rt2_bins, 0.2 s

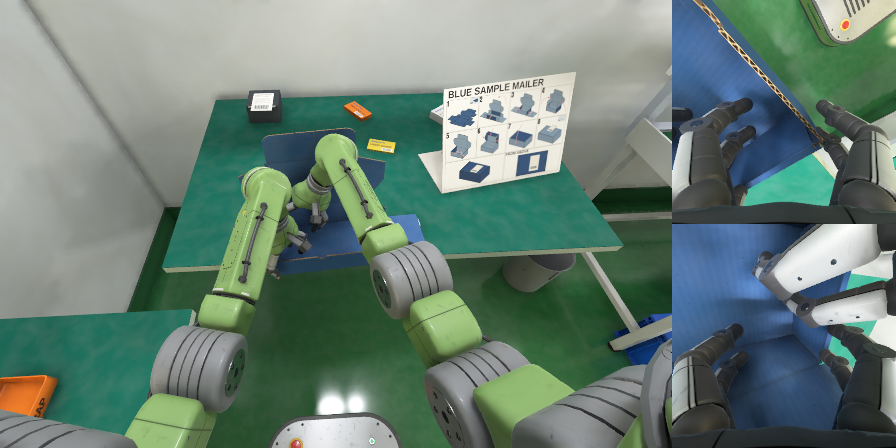R 612 75 70, 4 44 -90, -12 90 43, 93, tips 19 -53 147, 18 56 146, -18 52 147, -18 -53 146. L 509 103 48, 1 0 -100, -78 62 0, 70, tips 18 43 147, 18 -43 146, -18 -43 146, -18 43 147. Base. Camera 99 -6 723, 60 -3 -80, -5 -100 0

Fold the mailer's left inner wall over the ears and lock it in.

0 128 128 128 128 128 128 99 128 128 128 128 128 128 128 128 128 128 128 128 131 127 128 128 129 130 114 128 128 128 128 128 128 128 128 128 128 128 128 128 128 128
